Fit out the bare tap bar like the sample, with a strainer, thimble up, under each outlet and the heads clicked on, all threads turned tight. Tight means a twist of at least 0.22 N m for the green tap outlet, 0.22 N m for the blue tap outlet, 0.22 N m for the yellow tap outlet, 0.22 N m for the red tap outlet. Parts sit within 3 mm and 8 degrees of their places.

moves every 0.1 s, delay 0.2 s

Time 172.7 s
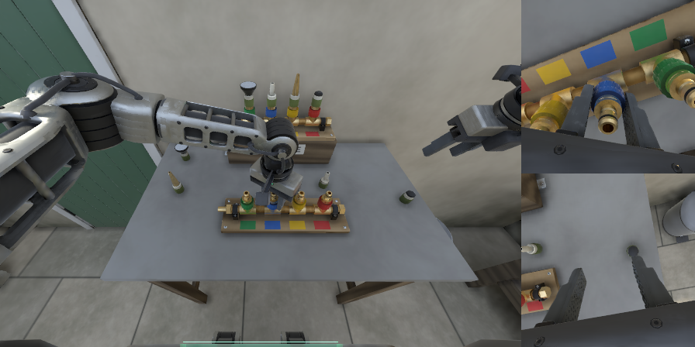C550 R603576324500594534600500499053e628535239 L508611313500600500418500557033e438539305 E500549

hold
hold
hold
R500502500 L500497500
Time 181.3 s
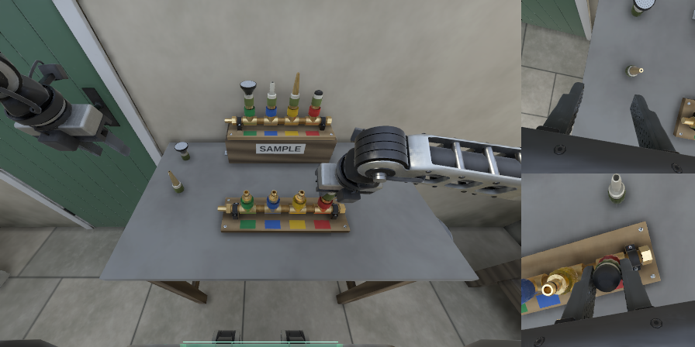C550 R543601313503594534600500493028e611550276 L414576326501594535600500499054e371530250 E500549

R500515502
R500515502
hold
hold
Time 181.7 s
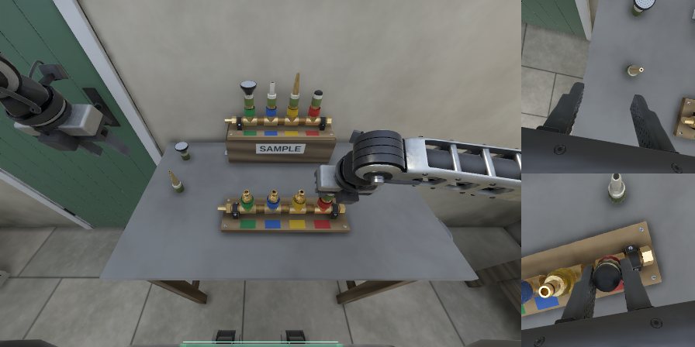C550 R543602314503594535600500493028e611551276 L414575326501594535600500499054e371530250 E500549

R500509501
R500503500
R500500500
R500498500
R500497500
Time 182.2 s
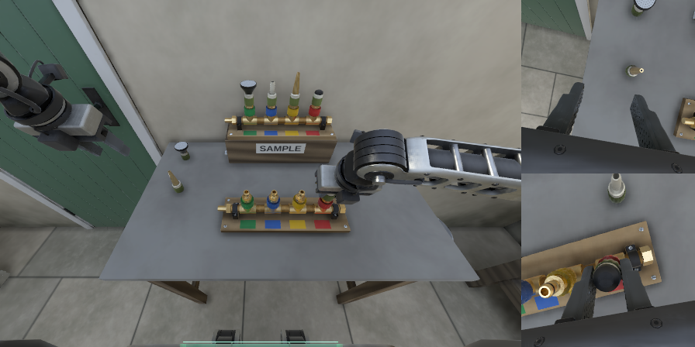C550 R543602313503594534600500493028e611550275 L414575326500594534600500499054e371530249 E500549

hold
hold
R500497500500500500520
hold
hold
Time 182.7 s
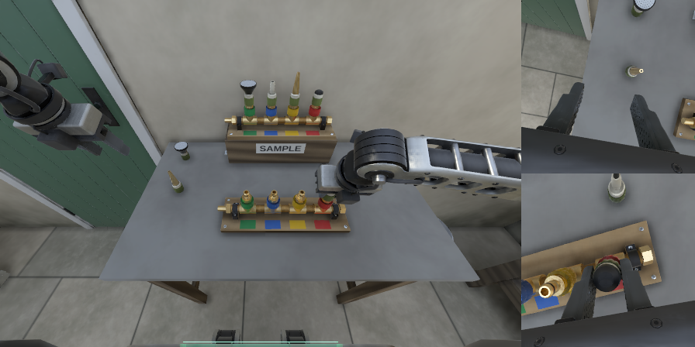C550 R543601313502594534600500493048e611550275 L414575326500594534600500499054e371530249 E500549

hold
R500495497
R500483494
R505471497500496500500
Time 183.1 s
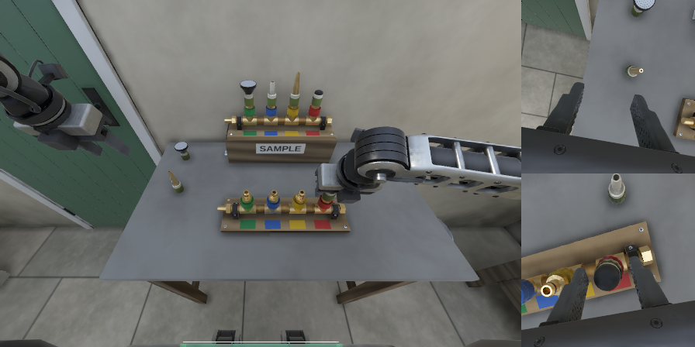C550 R543600313502594534600500493048e611550275 L414575326500594534600500499054e371530249 E500549

R514466505500490500500
R522473517500484500500
R527489529500478500500
R526506536500475500500
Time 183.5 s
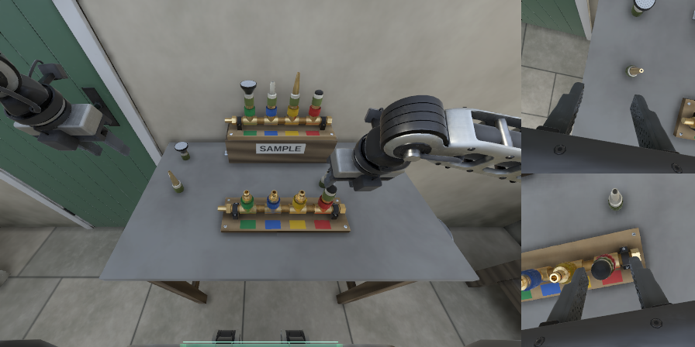C550 R549587317496594534599500511048e616543270 L414575326501594534600500499054e371530249 E500549

R522519537500473500500
R514529532500474500500
R505537526501476500500
R498538518501482499500e493510509
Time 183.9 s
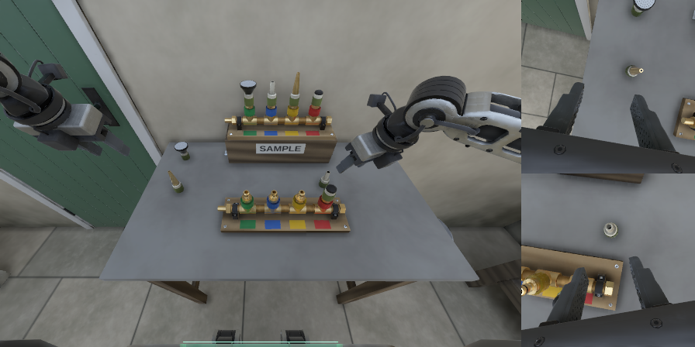C550 R557594330485594530590501543048e619544265 L414575326501594534600500499054e371530249 E500549

R496531511
R496520506501498500500
hold
R499502500500500500500
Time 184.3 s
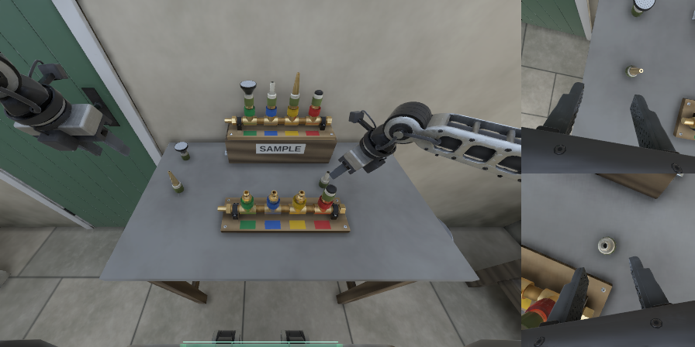C550 R556607336481594528582500557048e616548268 L414576326501594534600500499054e371530249 E500549

hold
hold
R498509503
R496518505
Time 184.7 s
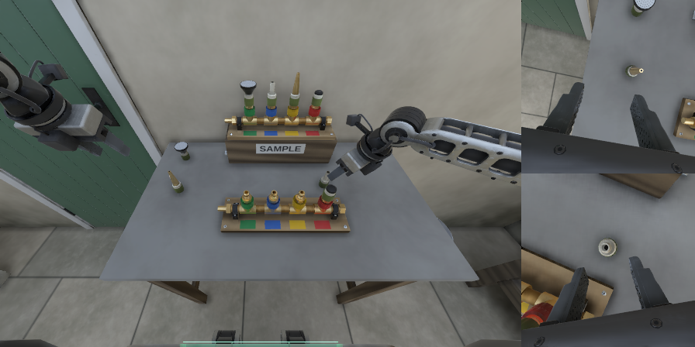C550 R556608336481594528582500557048e616548268 L414576326501594534600500499054e371530249 E500549

R495525507
R494527508
R494528508
R495525508
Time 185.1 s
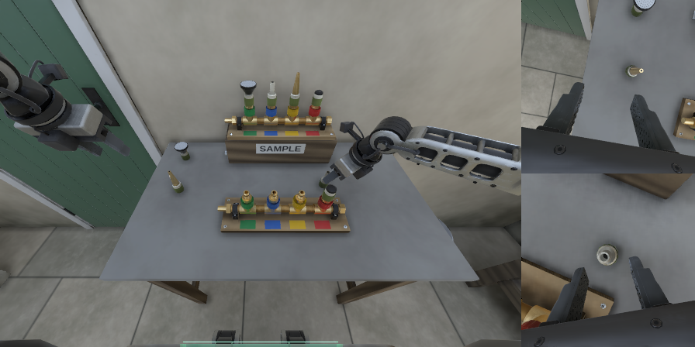C550 R554619339480594527582500557048e613553271 L414576326500594534600500499054e371530249 E500549

R496519505
R497513503
R498507502
hold
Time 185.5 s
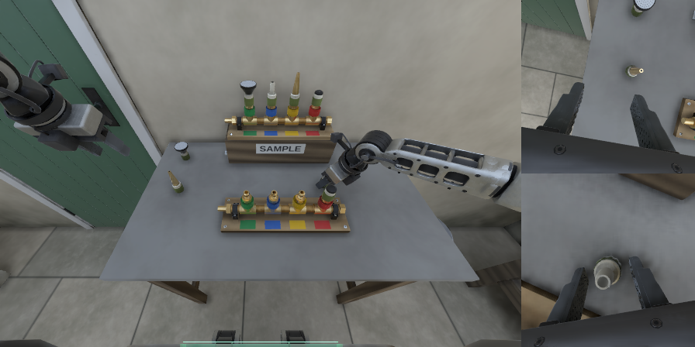C550 R552627341481594528582500557048e610557274 L414576326500594534600500499054e371530249 E500549

hold
hold
R501499500500500500460
R501500500500500500460
R500500500500500500464
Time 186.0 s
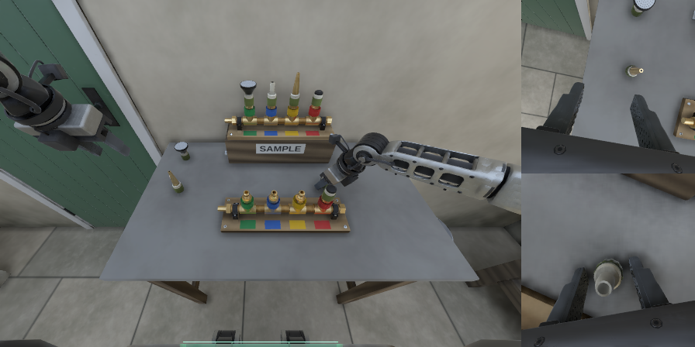C550 R552627341481594528582500557028e609557274 L414576326501594534600500499054e371530249 E500549

hold
R500492500
R500478500
R500463501
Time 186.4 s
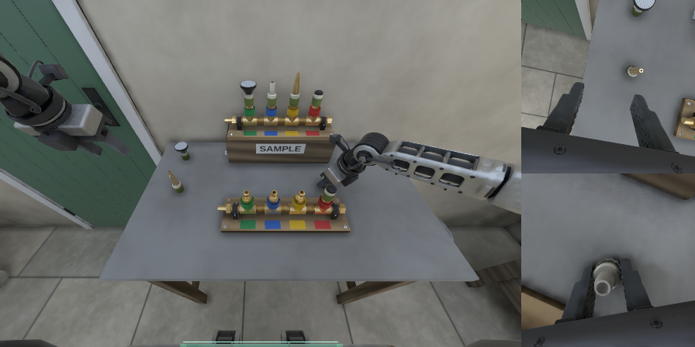C550 R552626341481594527582500558028e610557274 L414576326500594534600500499054e371530249 E500549

R500452500500501500500
R498446498
R495445496500502500500e503479503
R487453489500503500500e501482504
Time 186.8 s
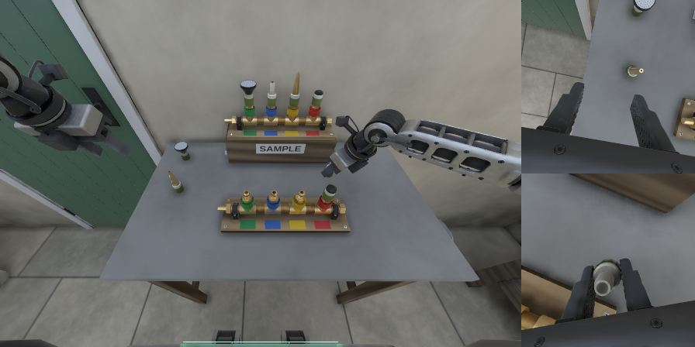C550 R552606341481594528582500557028e612550273 L414576326500594534600500499054e371530249 E500549

R474466478e497487507
R464481469499502500500
R459494465499503500500
R458502464500503500500
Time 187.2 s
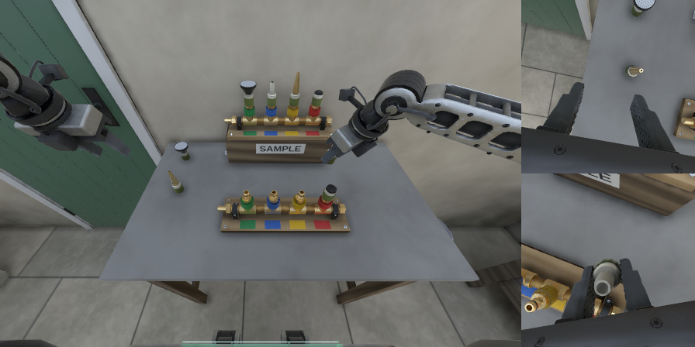C550 R542590333482594529585500553028e611544276 L414576326500594534600500499054e371530249 E500549

R458505464500502500500
R458504465500502500500
R459504465499502501500
R464504469
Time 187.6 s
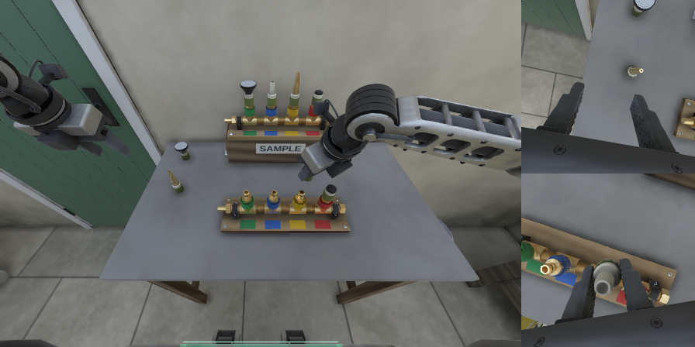C550 R524591317484594530586499550028e603547285 L414575326500594534600500499054e371530249 E500549

R473503477500501500500
R484501486
R493500494
R499500499
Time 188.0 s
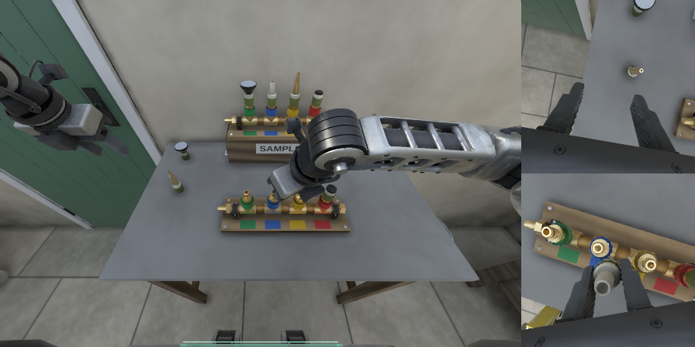C550 R511593306484594530587499549028e592550292 L414576326500594534600500499054e371530249 E500549

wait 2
R500500500
R499500501
R496501507
R492502513
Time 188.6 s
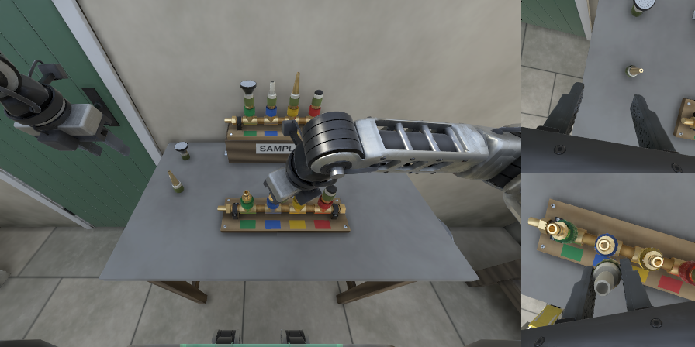C550 R511593307484594530587500549028e592550292 L414575326500594534600500499054e371530249 E500549

R492503515
R493504512
R495505508
R498506504
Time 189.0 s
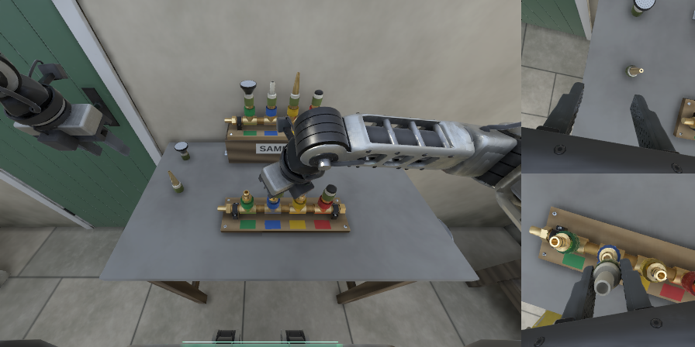C550 R508594312484594530587500549028e589550294 L414576326500594534600500499054e371530249 E500549

R499506501e501499500
R500507500
R500507500
R500508500
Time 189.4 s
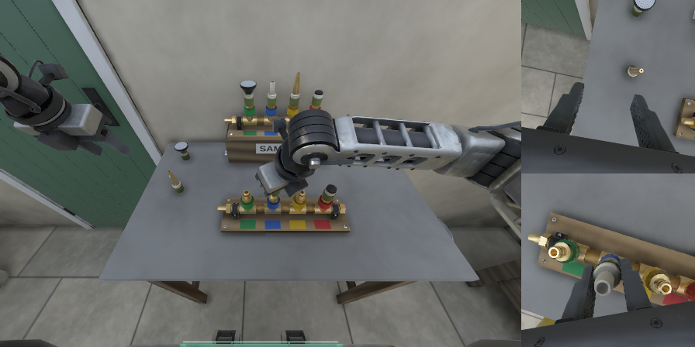C550 R507597313484594530587500549028e588551294 L414576326501594534600500499054e371530249 E500549

R500508501
R500509501
R500512501
R500513501
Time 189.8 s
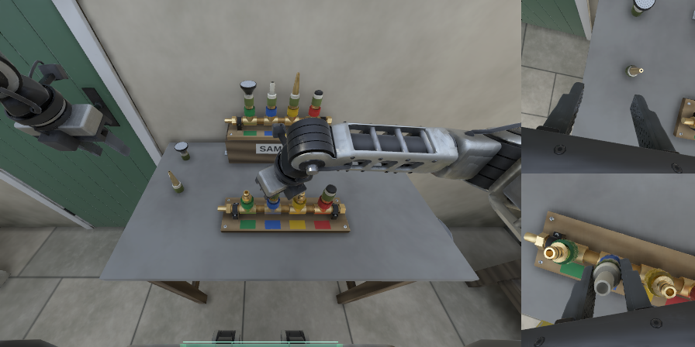C550 R507599313484594530587500549028e588552294 L414576326500594534600500499054e371530249 E500549

R500513501
R499516502
R499517502
R499515502
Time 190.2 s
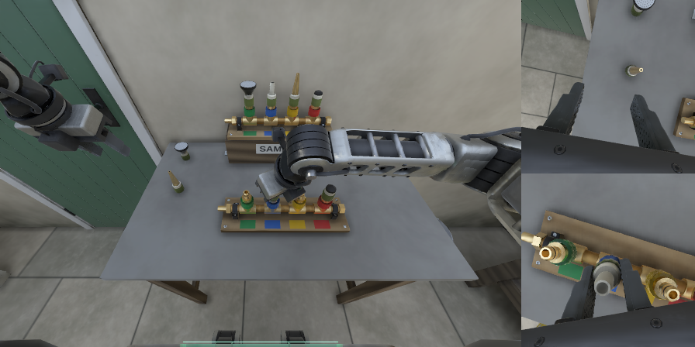C550 R507602314483594531587499549028e588554293 L414576326500594535600500499054e371530250 E500549

hold
hold
R500509501
R500504500
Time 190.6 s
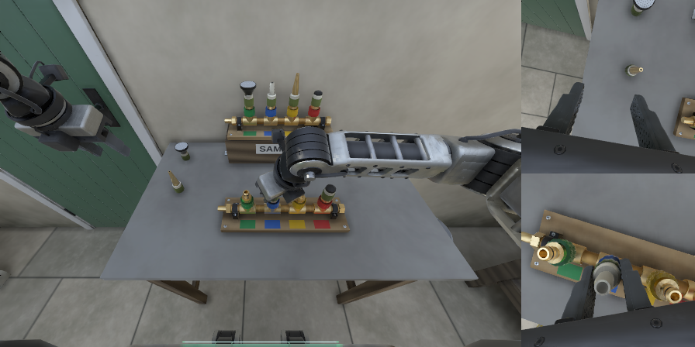C550 R507602314483594530587500549028e588554294 L414576326500594535600500499054e371530250 E500549

R500500500
R500498500
R500497500
hold
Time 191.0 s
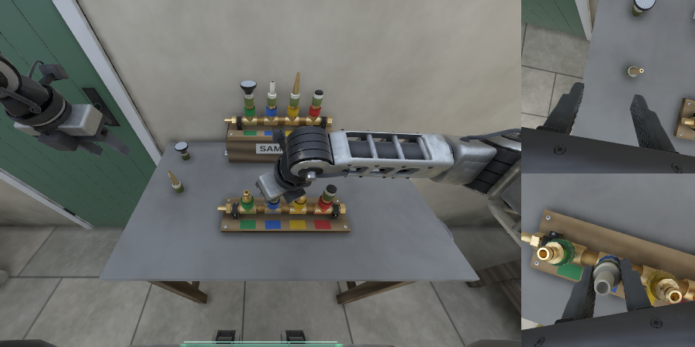C550 R507602313484594530587500549028e588554293 L414575326500594534600500499054e371530249 E500549

hold
R500497500500500500526 L500500500500500500494
hold
hold
hold
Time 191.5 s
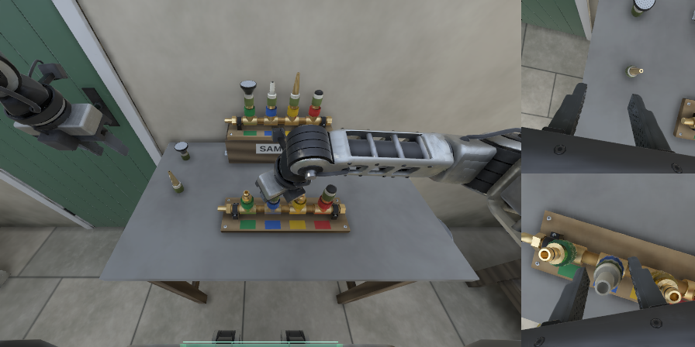C550 R507601313483594530587500549054e588553293 L414575326500594534600500499048e371530249 E500549

R502494498 L504506501
R504481494 L510515502500501500500
R509468490500501500500 L516525503500503500500
R516460489500503500500 L521534504500504500500
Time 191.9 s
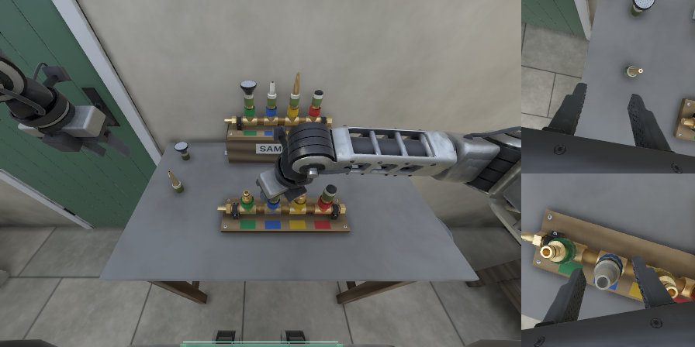C550 R508597312484594530587500549054e589552293 L416579326501594534600500498048e371530251 E500549

R527461492500505500500 L524538504500504500500
R539470498499507500500 L524538504501504500500
R548481504499508500500 L521532504501503500500
R552491508500509500500 L516524503
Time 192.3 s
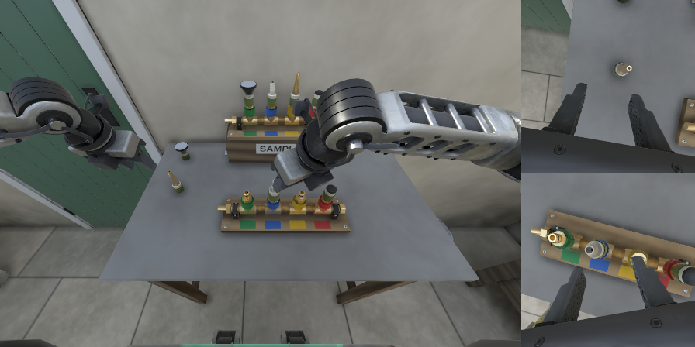C550 R519582309485594531590500543054e598544289 L426594328502594534600500492048e374533259 E500549

R554496510500509500500e540491459 L509515502
R554498511500509499500 L503507500
R554498512500510499500 L501501500
R554498511500510500500
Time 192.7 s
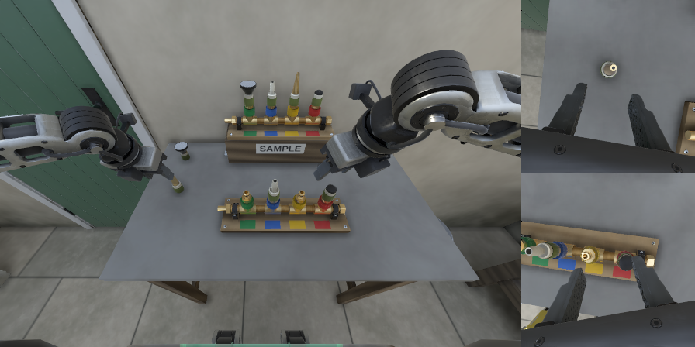C550 R543578313490594533595500530054e615540272 L430601329503594535600500491048e376535263 E500549

R554497511500510500500
R554497511500510500500
R554497512500509500500
R554498511500509500500
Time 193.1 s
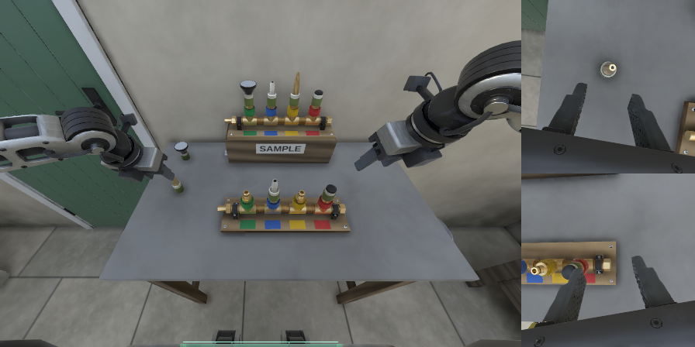C550 R566577317494594534599500515054e624538254 L431601329503594535600500491048e376535263 E500549

R554498511500509499500
R553497511500508499500
R549498510500506500500
R543498508501504500500
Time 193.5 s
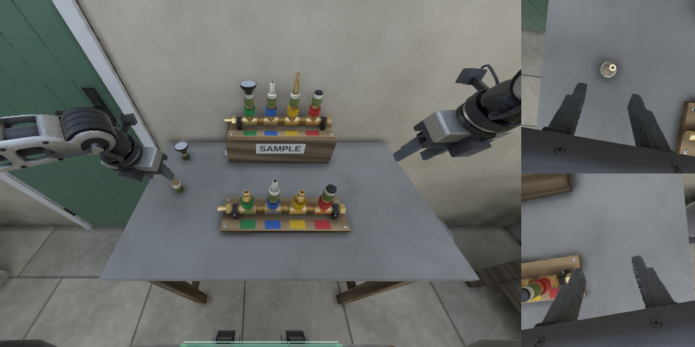C550 R590576322499594534600500503054e627535243 L431601329503594535600500491048e376535263 E500549

R530498506
R514499503
hold
hold
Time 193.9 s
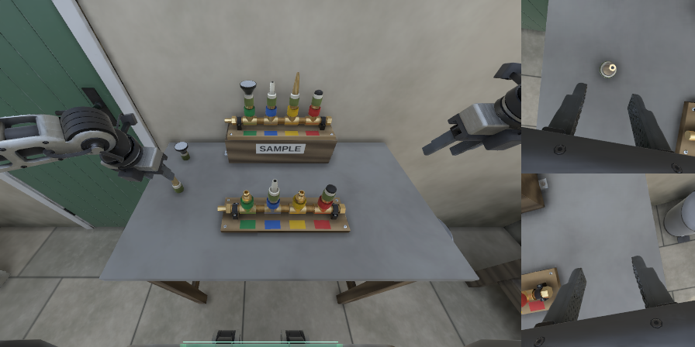C550 R603576325500594534600501499054e628535239 L430601329503594535600500491048e376535263 E500549

L500512504
L501524509e505503511
L501532511
L501533513
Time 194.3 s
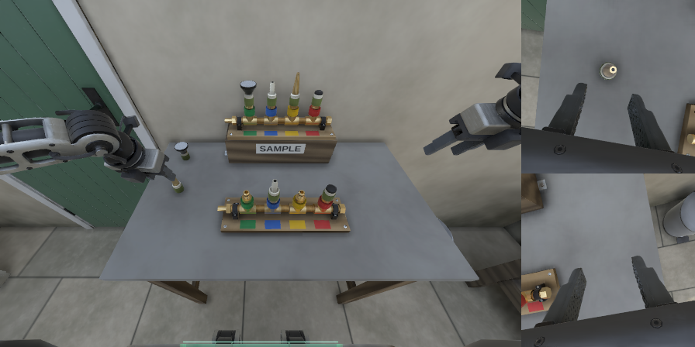C550 R603575325500594535600500499054e628534239 L431608331503594535600500491048e377536265 E500549

L501534512
L501533512
L500526509
L500518506
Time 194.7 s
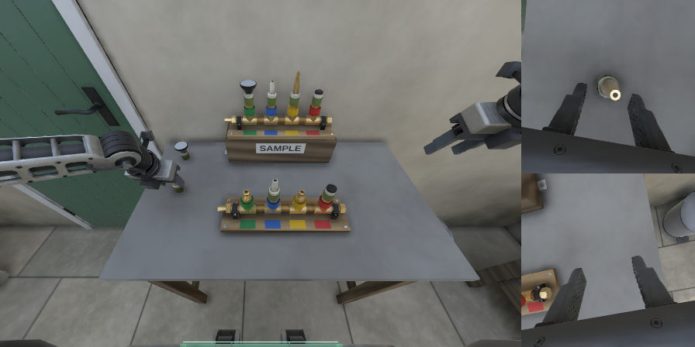C550 R603575325500594535600500499054e628535239 L431621336503594534600500491048e381541272 E500549

L500509503
hold
hold
L500499500500500500460
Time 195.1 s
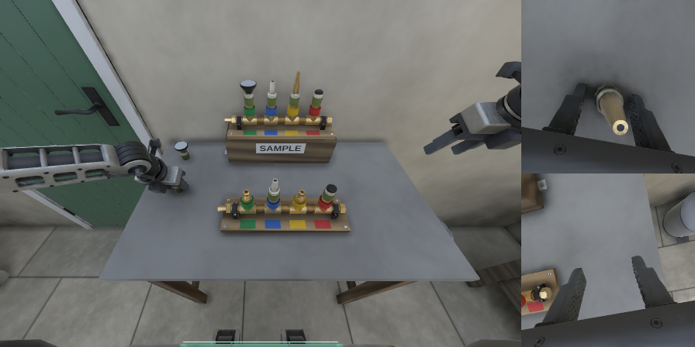C550 R603575325500594535600500499054e628535239 L431626338503594535600500491048e383543274 E500549

L500499500500500500460
L500500500500500500460
hold
L501498500
L502487500
L506474498
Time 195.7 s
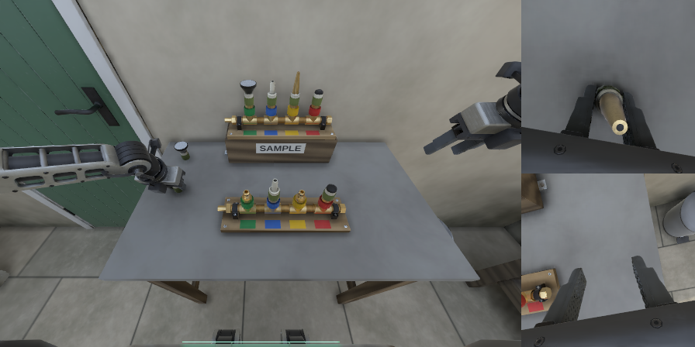C550 R603575325500594535600500499054e628535239 L431626338503594535600500491028e383543274 E500549

L516466493500501500500e498486499
L526463488500502500500e501486503
L535468484500503500500e505487509
L540476481499504500500
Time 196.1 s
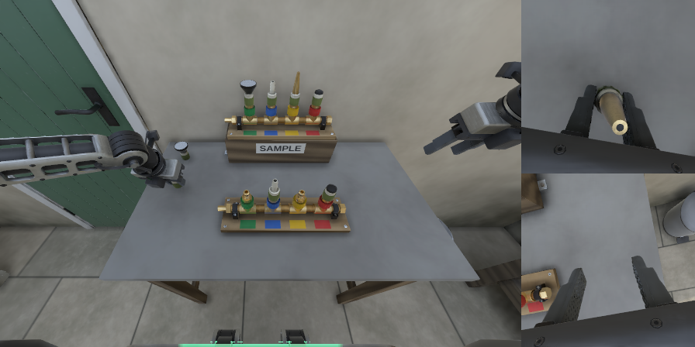C550 R603576325500594535600500499054e628534239 L436615336503594535600500490028e382539273 E500549

L543479481499504500500
L545479480500504500500
L545480479500504500500
L545481480500504500500
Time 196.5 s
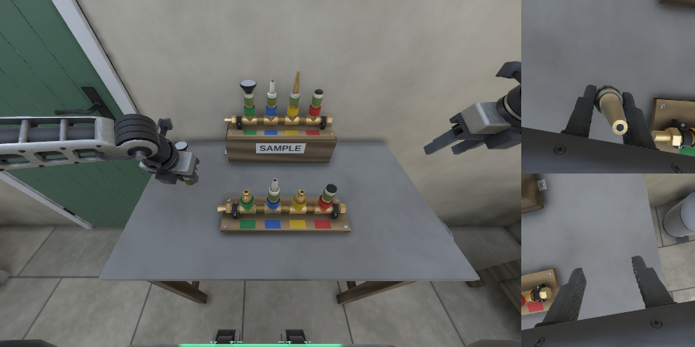C550 R603575325500594535600500499054e628535239 L456602326505594534599500484028e388535281 E500549

L544481480500505500500
L544481480500505500500e532490525
L544481480500505499500e534487523
Re500499500 L545480480500505499500
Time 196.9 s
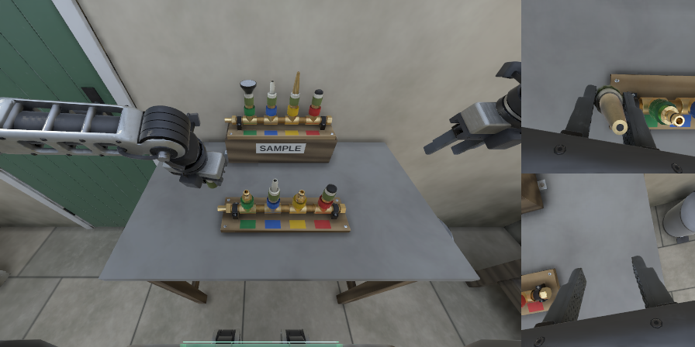C550 R603576325500594535600500499054e628535239 L475594317507594534597501477028e400532292 E500549

L545480480499504500500
L544480480500504500500
L544482480500505500500
L545481481500505500500
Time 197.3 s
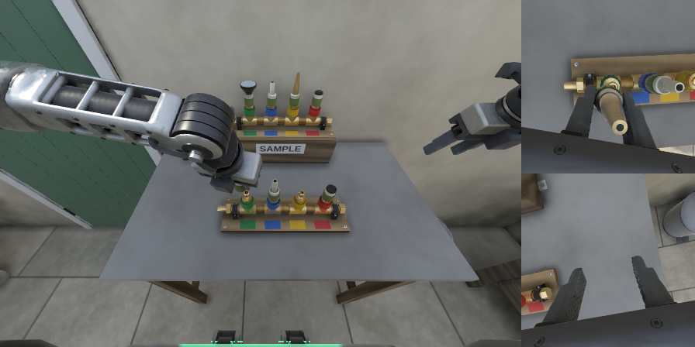C550 R603576325500594535600500499054e628535239 L495585308510594533596500471028e418527301 E500549

L546487483500504500500
L546496488500504499500
L537513500500503499500
L526528511500503499500
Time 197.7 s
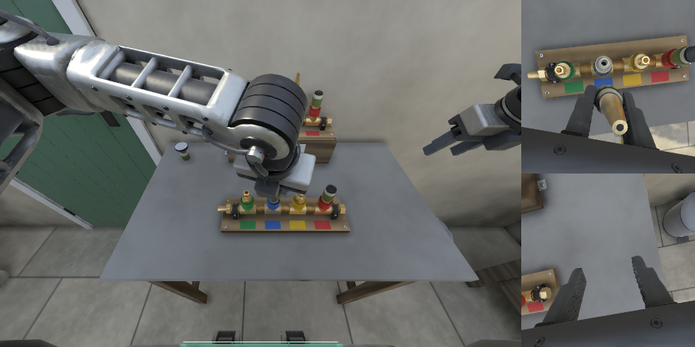C550 R603576325500594535600500499054e628535239 L512580301512594533594501465028e439524304 E500549

L514530514
L506523512500501500500
L502513507
hold
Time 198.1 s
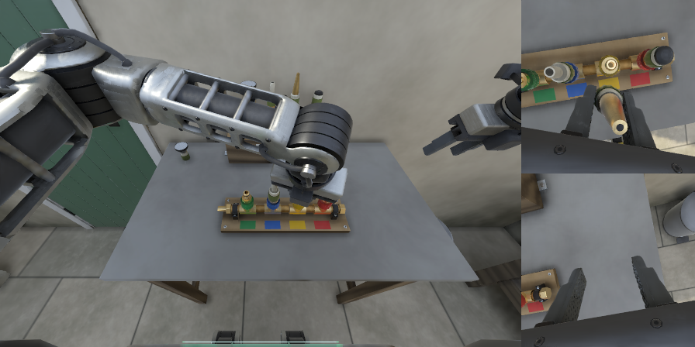C550 R603576325500594535600500499054e628535239 L522590305513594532593500462028e446531305 E500549

hold
hold
L502501508
L505503515
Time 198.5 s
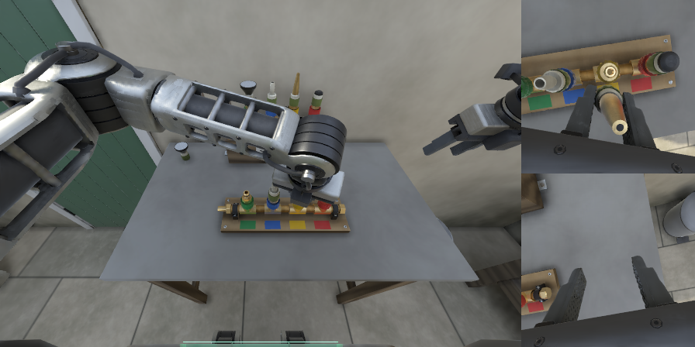C550 R603576325500594535600500499054e628535239 L523592306513594532592500462028e446531305 E500549

L506504516
L505505513
L503505508
L502505504
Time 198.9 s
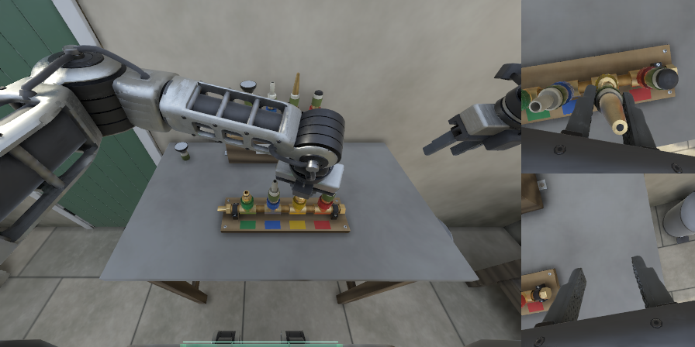C550 R603576325500594535600500499054e628535239 L525594312513594532592500462028e447533305 E500549

L501505502
L500506500
L500507500
L500508500
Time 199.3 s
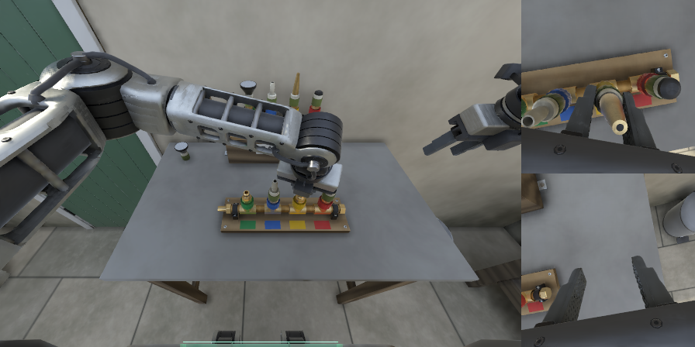C550 R603576325500594535600500499054e628535239 L525596313513594532592500462028e447534305 E500549

L500509500
L500509501
L500511501
L500512501
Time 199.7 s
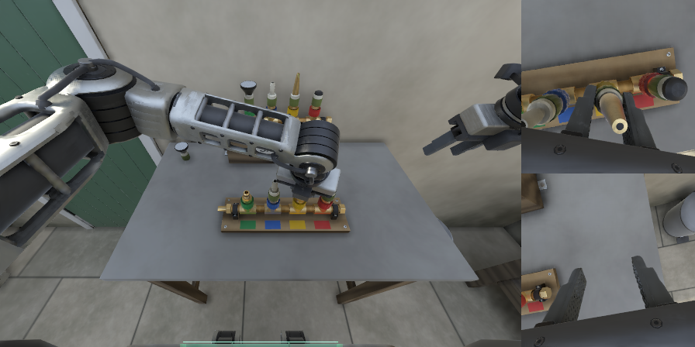C550 R603576325500594535600500499054e628535239 L526599313513594532592500462028e448536305 E500549

L501513502
L501516502
L501516502
L501515503
